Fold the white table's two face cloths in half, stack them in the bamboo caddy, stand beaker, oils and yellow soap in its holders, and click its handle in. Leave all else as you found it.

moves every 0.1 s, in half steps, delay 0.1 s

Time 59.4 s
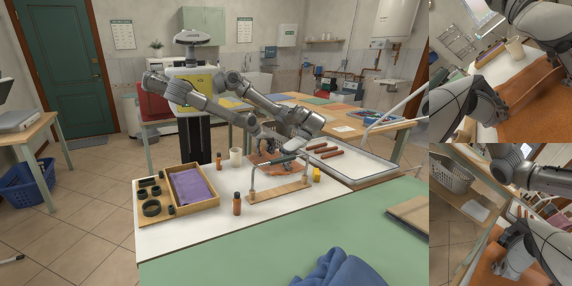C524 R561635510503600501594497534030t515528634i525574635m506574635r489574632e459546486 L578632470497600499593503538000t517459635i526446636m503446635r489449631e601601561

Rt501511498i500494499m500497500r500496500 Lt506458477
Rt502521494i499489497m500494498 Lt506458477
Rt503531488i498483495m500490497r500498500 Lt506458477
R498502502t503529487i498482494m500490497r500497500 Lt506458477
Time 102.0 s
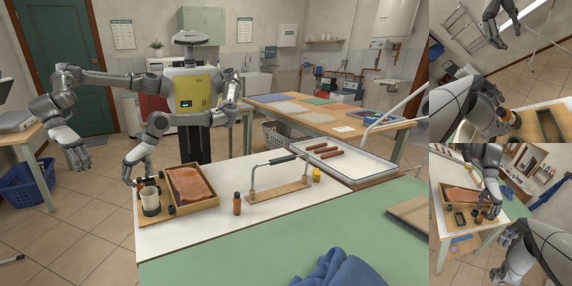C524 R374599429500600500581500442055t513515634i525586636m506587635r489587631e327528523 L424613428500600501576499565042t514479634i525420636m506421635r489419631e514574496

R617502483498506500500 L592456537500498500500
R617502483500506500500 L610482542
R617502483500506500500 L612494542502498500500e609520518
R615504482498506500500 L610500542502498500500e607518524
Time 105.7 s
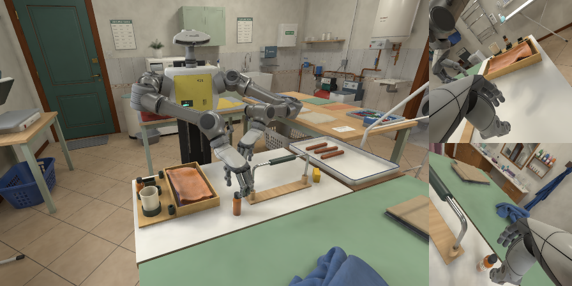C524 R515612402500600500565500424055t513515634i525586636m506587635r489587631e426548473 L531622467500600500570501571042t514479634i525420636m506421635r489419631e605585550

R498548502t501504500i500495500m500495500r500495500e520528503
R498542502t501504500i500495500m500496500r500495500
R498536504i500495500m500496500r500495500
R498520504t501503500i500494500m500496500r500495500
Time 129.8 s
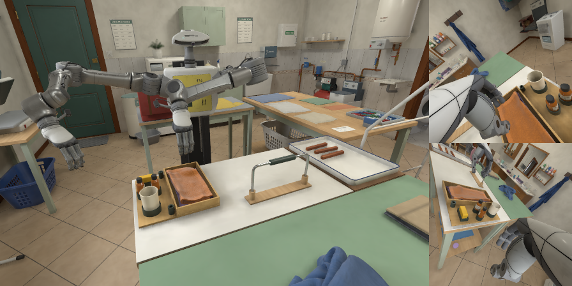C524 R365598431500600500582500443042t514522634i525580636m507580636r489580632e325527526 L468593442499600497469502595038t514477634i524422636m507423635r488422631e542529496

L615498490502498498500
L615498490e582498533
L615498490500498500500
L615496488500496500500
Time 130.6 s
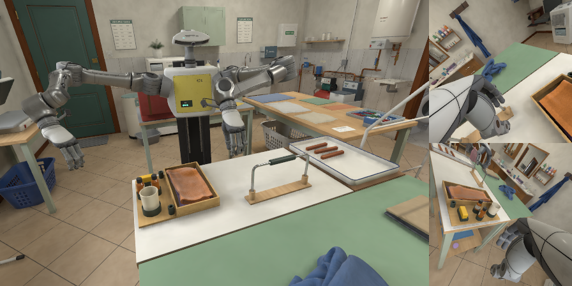C524 R365598431500600500582500443042t514522634i525580636m507580636r489580632e325527526 L515592436500600499467501594038t514477634i524422636m507423635r488422631e579529511

L615498490
L615498488500498500500
L613498490
L609498490500498498500e536498540
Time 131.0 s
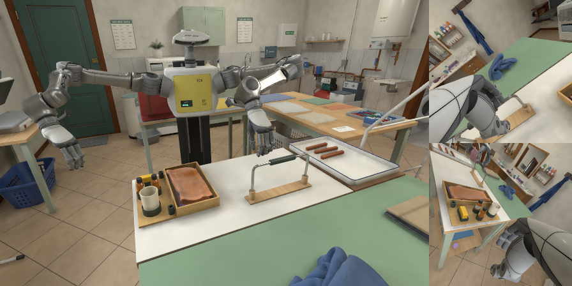C524 R365598431500600500582500443042t514522634i525580636m507580636r489580632e325527526 L539592433499600500466500594038t514477634i524422636m507423635r488422631e591529522

L595498493
L572496494
L546498497500498500500
hold
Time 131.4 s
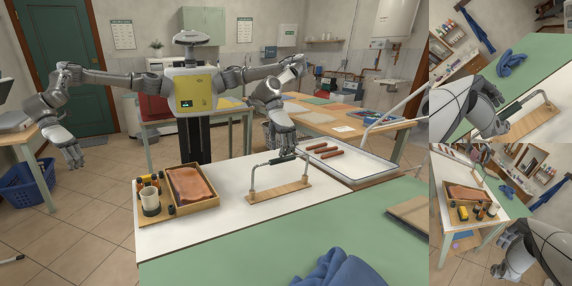C524 R365598431500600500582500443042t514522634i525580636m507580636r489580632e325527526 L557592431500600500465500594038t514477634i524422636m507423635r488422631e598529530

L504498502
hold
hold
hold
Lr500508500
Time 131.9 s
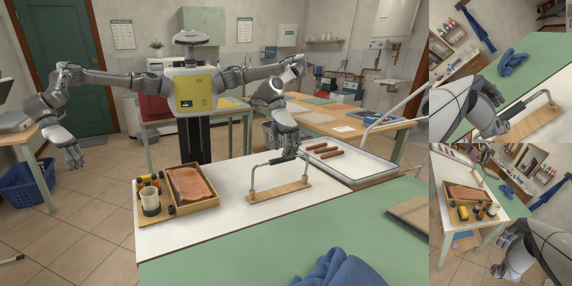C524 R365598431500600500582500443042t514522634i525580636m507580636r489580632e325527526 L558592431500600500464500593038t514477634i524422636m507423635r488422631e598529530

Lr500512498
Lr499514496
Lr500514495
Lr500513494
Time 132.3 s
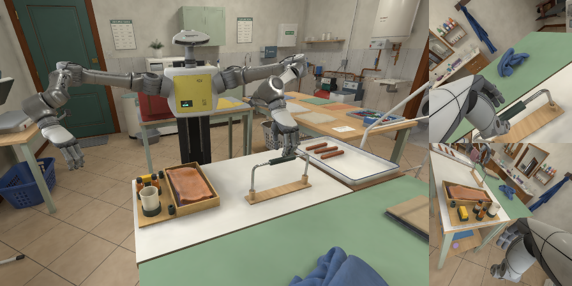C524 R365598431500600500582500443042t514522634i525580636m507580636r489580632e325527526 L558592431500600500464500593038t514477634i524422636m507423635r488435628e598529530

Lr501513493
Lr500512493
Lr500512492
Lr500510492
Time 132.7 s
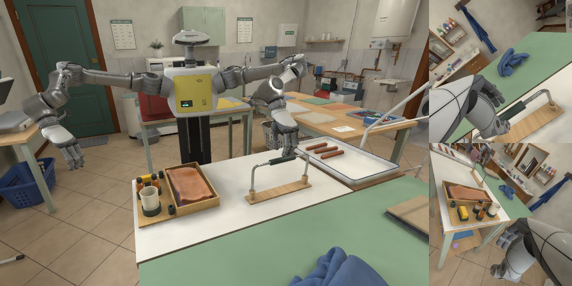C524 R365598431500600500582500443042t514522634i525580636m507580636r489580632e325527526 L558592431500600500464500593038t514477634i524422636m507423635r488452620e598529530

Lr500507493
hold
hold
L502512496
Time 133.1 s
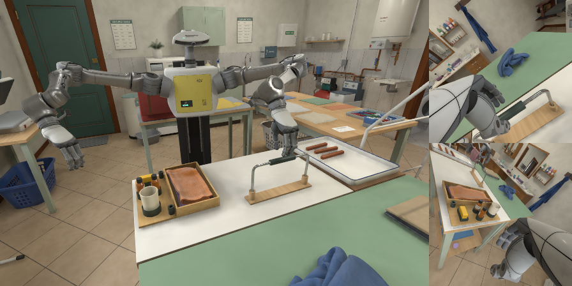C524 R365598431500600500582500443042t514522634i525580636m507580636r489580632e325527526 L558592431500600500464500593038t514477634i524422636m507423635r489460612e598529530

L504526492500502502500
L504532494
L504528500
L500524508
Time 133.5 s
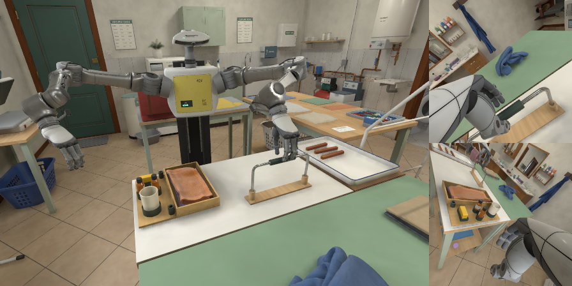C524 R365598431500600500582500443042t514522634i525580636m507580636r489580632e325527526 L558597430499600501465499594038t514477634i524422636m507423635r489460612e598532529

L497520512
hold
hold
hold
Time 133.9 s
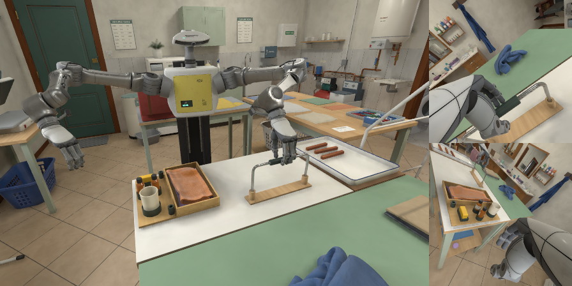C524 R365598431500600500582500443042t514522634i525580636m507580636r489580632e325527526 L558601431499600500465500594038t514477634i524422636m507423635r489460612e599534529

Lt502485501i502507501m500507502
Li503507501m500509500
Lt503484499i502508500m500510499
Lt502487498i499510498m500511497
Lt504479495i498511498m499512496
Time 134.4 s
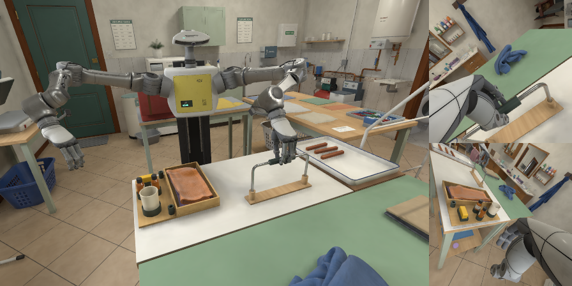C524 R365598431500600500582500443042t514522634i525580636m507580636r489580632e325527526 L558601431499600500465500594019t516464635i527429637m507429636r489460612e599534529

Lt504476494i498511498m499512496
Lt505472491i498512497m499512495
L502500502t506470489
Lt506468488
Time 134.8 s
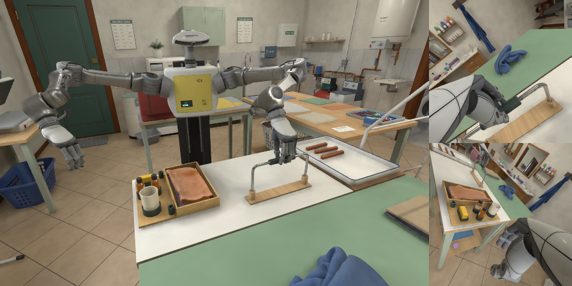C524 R365598431500600500582500443042t514522634i525580636m507580636r489580632e325527526 L558600431499600500465499594016t516463636i527430637m507430637r489460612e599534529

Lt507467487
hold
hold
L502484502
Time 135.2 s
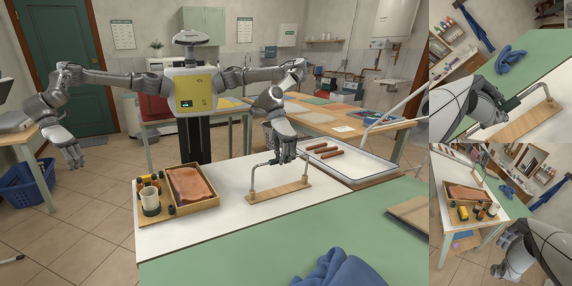C524 R365598431500600500582500443042t514522634i525580636m507580636r489580632e325527526 L558600431499600500465499594016t516461636i527429637m507429637r489460612e599534529

L502468502
L502454502e496474502
L502452504
L502454502
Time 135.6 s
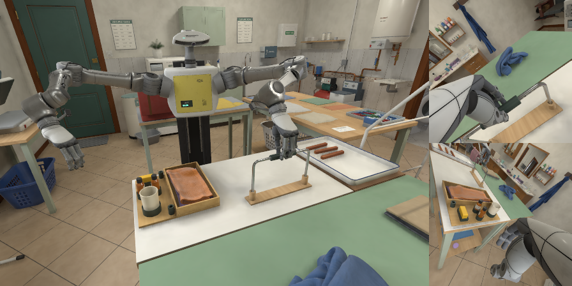C524 R365598431500600500582500443042t514522634i525580636m507580636r489580632e325527526 L558594431499600500465499594016t516461636i527429637m507429637r489460612e598531530

L500464502
L502478502
hold
hold
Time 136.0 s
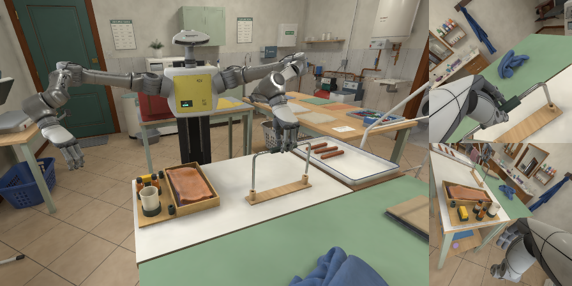C524 R365598431500600500582500443042t514522634i525580636m507580636r489580632e325527526 L558588431499600500465500594016t516461636i527429637m507429637r489460612e598527531

hold
L498472502
L490450503500502500500
L464452504500514500500
L436472504500528500500e485488485
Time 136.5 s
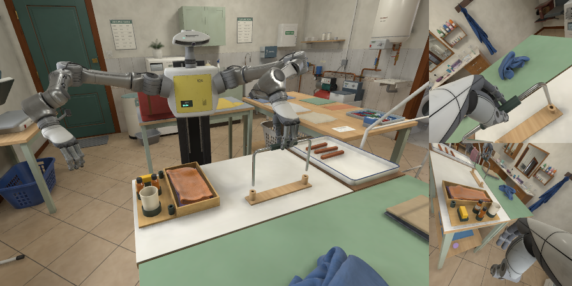C524 R365598431500600500582500443042t514522634i525580636m507580636r489580632e325527526 L557584431499600500466499594016t516461636i527429637m507429637r489460612e598525531

L418488503500536500500e479492477
L410494503500538500500e476496473
L408498505500538500500e474500470
L405498507500538500500e472502468
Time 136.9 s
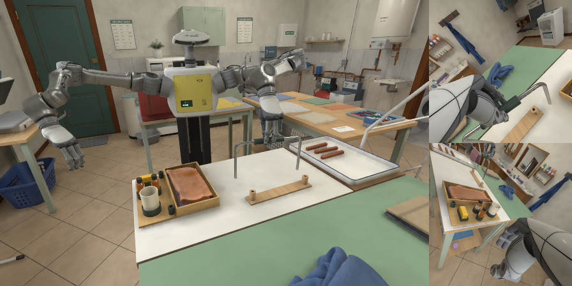C524 R365598431500600500582500443042t514522634i525580636m507580636r489580632e325527526 L541580431500600501488499599016t516461636i527429637m507429637r489460612e594523527

L405496507500540500500e470504466
L405496507500540502500e466504464
L406498505502538502500e462502464
L408498505502538502500e458502462
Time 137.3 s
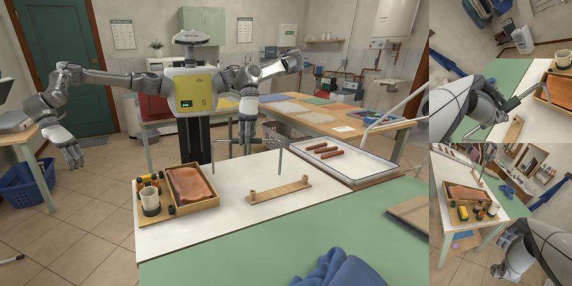C524 R365598431500600500582500443042t514522634i525580636m507580636r489580632e325527526 L521580432501600501516499599016t516461636i527429637m507429637r489460612e588523521

L408498505500540500500e456504461
L408496505500540500500e454506461
L408496505500538502500e450506461
L408496505500538502500
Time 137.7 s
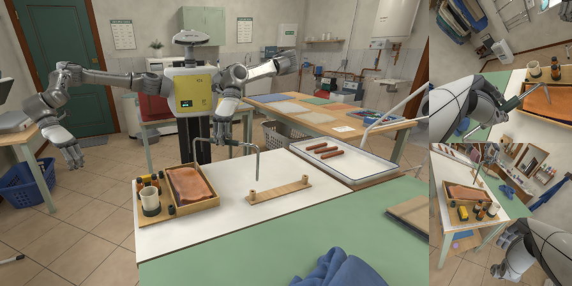C524 R365598431500600500582500443042t514522634i525580636m507580636r489580632e325527526 L501580432501600502543498590016t516461636i527429637m507429637r489460612e579523514

L408498505500538502500
L406498505500538500500
L408498505500538500500
L407496507500538502500
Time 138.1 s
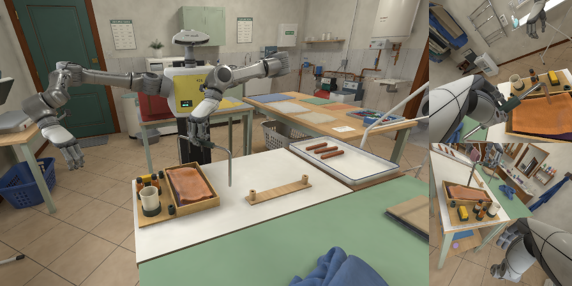C524 R365598431500600500582500443042t514522634i525580636m507580636r489580632e325527526 L482580433502600502566497575016t516461636i527429637m507429637r489460612e568524506

L407496507500538502500e426514466
L408496505500538500500e418514467
L408498505500538500500e414520469
L414502505500536502500e417526473
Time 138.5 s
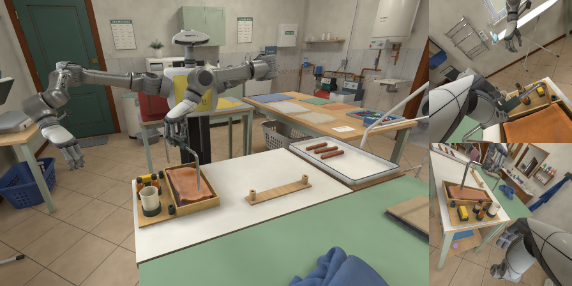C524 R365598431500600500582500443042t514522634i525580636m507580636r489580632e325527526 L462580434502600502584497553016t516461636i527429637m507429637r489460612e553527499

L434516506500528502500e431532478
L458532506500520500500e449530485
L480542503
L496542502
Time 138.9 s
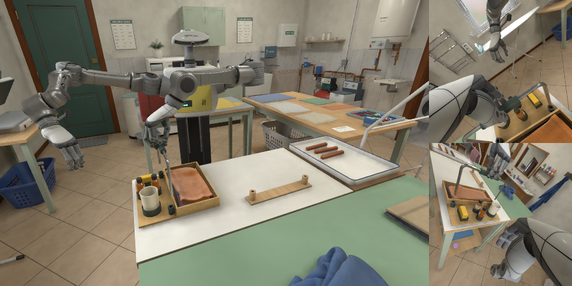C524 R365598431500600500582500443042t514522634i525580636m507580636r489580632e325527526 L447584434503600503594497534016t516461636i527429637m507429637r489460612e539532495

L502526504498500502500
hold
hold
L502498502
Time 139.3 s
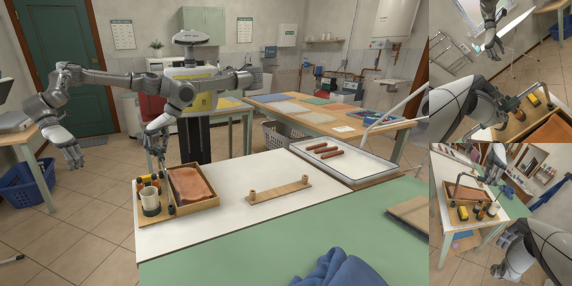C524 R365598431500600500582500443042t514522634i525580636m507580636r489580632e325527526 L446590434502600502594497533016t516461636i527429637m507429637r489460612e539535494

L502500502
L502508500
L502514500500498498500
L502516500
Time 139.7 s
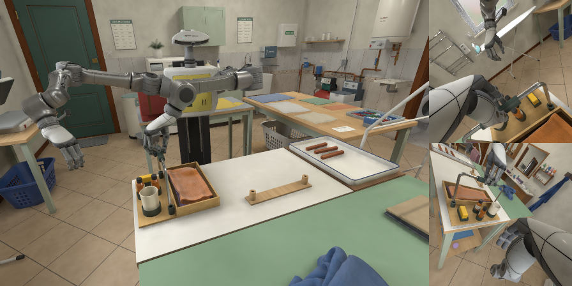C524 R365598431500600500582500443042t514522634i525580636m507580636r489580632e325527526 L446591434502600502594497533016t516461636i527429637m507429637r489460612e539536494

L502514502
L502516504
L502516504
L502512502
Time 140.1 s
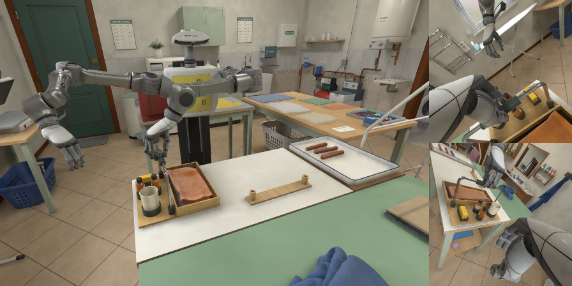C524 R365598431500600500582500443042t514522634i525580636m507580636r489580632e325527526 L446594434503600502594496534016t516461636i527429637m507429637r489460612e538538494

hold
hold
L502496504
hold
hold
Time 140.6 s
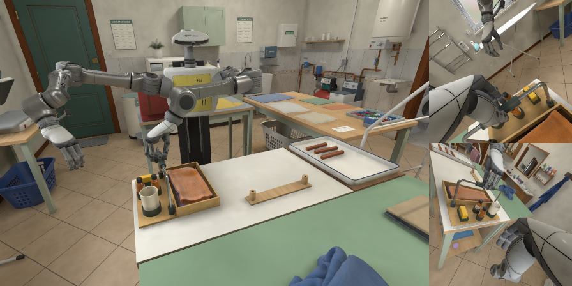C524 R365598431500600500582500443042t514522634i525580636m507580636r489580632e325527526 L446596434503600502594496534016t516461636i527429637m507429637r489460612e538539494

hold
L502496504
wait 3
L502510502
L502522502
L502528504
L502522504
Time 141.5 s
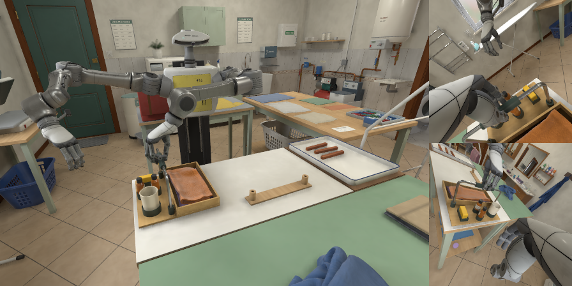C524 R365598431500600500582500443042t514522634i525580636m507580636r489580632e325527526 L446598434503600502594496534016t516461636i527429637m507429637r489460612e538540494

L502522504
L502530502500500500500
L504534500
L504532502t502491496r500499502e492512498
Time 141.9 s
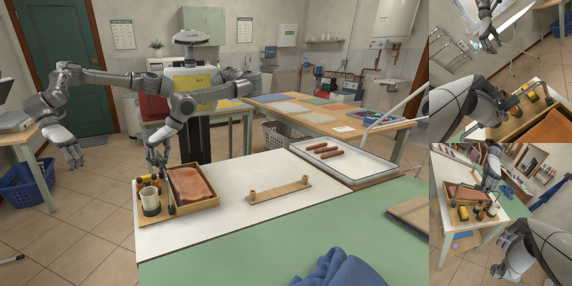C524 R365598431500600500582500443042t514522634i525580636m507580636r489580632e325527526 L446602434503600501594497534013t517460636i527431637m507431636r489461610e538543493

Lt503485493r500498505e492514498
Lt504482492r501497505
Lt506473488r500495506
Lt507468486r500491508
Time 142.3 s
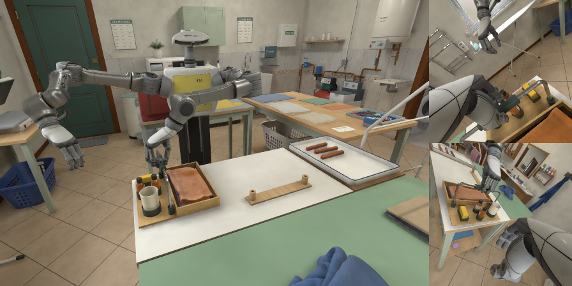C524 R365598431500600500582500443042t514522634i525580636m507580636r489580632e325527526 L445602433503600499594498533012t516463635i526435636m506435635r489464607e538543493

Lr499490509
L506514504
L506504504
L504496504
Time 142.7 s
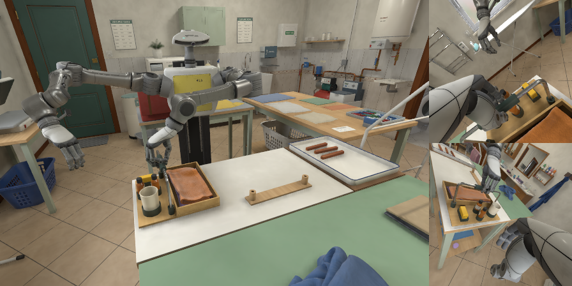C524 R365598431500600500582500443042t514522634i525580636m507580636r489580632e325527526 L446602433503600499594498533011t517461634i526434636m506433636r488462608e538542493

L504490504
L504490504
hold
Lr501498504
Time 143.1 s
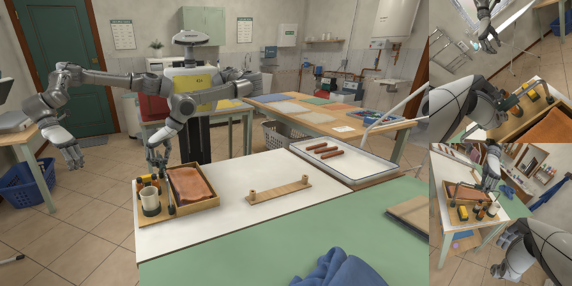C524 R365598431500600500582500443042t514522634i525580636m507580636r489580632e325527526 L446602433503600500594497534012t517460634i526432637m506432636r488461609e539542494

Lr501499504
Lt501494497i500493500m500493500
Lt498515500m500492500r500498504
Li499493500m500493499r499497505
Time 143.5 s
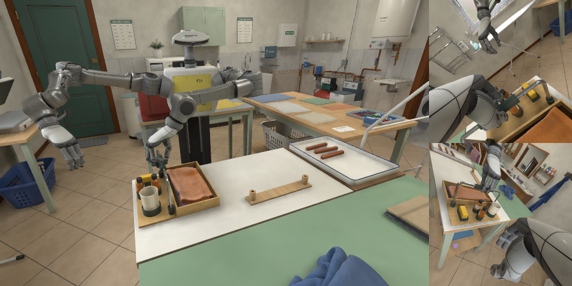C524 R365598431500600500582500443042t514522634i525580636m507580636r489580632e325527526 L446602434503600500594497533014t517461634i526431637m506431636r490462611e539542494

R502498502 Lt497516500i500493500m500493500r499497503
Lt498510500i500497500m500497500r500500499
Lt500503500i500499499m500499500r500501497
Lt500499500r500502496
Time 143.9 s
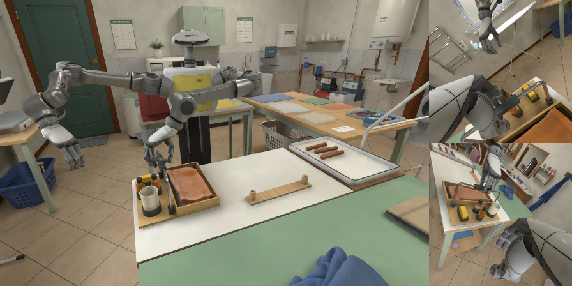C524 R365598431500600500582500443042t514522634i525580636m507580636r489580632e325527526 L446601434503600502594497534040t514477634i526421637m506421636r488459615e538542494

Lm500502499r500501498
Lm500501500
Li499500500r500500501
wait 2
L502476502t500502500i500498499m500497499r500467518
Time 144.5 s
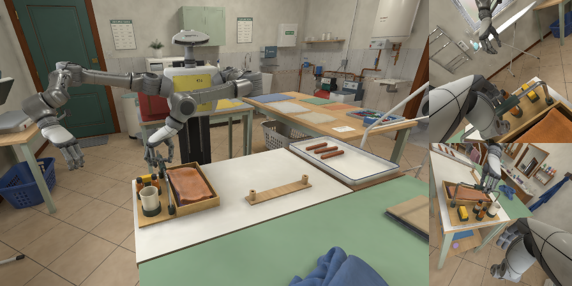C524 R365598431500600500582500443042t514522634i525580636m507580636r489580632e325527526 L446601434503600502594497534037t514477634i525423636m506423636r489461612e538542494

L504452504t499505500i500494499m500494499r500462517
L508426508t499508500i500491500m500491500r500461513e502460504
L513416515t499509500i500491500m500491500r500480504e508452506
L532418530r500486502e531450512
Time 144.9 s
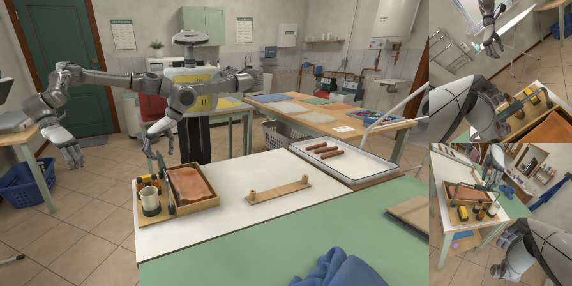C524 R365598431500600500582500443042t514522634i525580636m507580636r489580632e325527526 L447591434503600502594497534050t513482634i525415635m506415635r489420630e539537494

L551432547
L565446560r500496500
L571454564
L572460566
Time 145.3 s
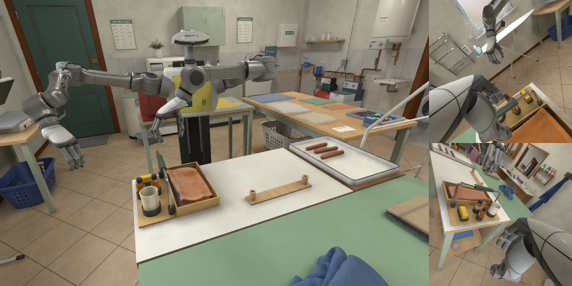C524 R365598431500600500582500443042t514522634i525580636m507580636r489580632e325527526 L457577444503600501594497534059t512487634i525412635m506411635r489411631e551527498

L570462566
L567464564e570474542
L563466560
L551472547
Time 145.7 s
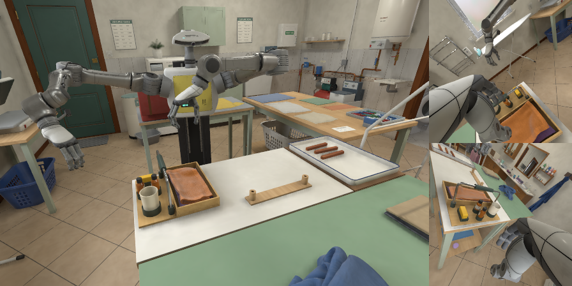C524 R365598431500600500582500443042t514522634i525580636m507580636r489580632e325527526 L471570456502600501594497534060t512487634i525412635m506411635r489411631e568522507

L536480534
L519490519
hold
L502500502
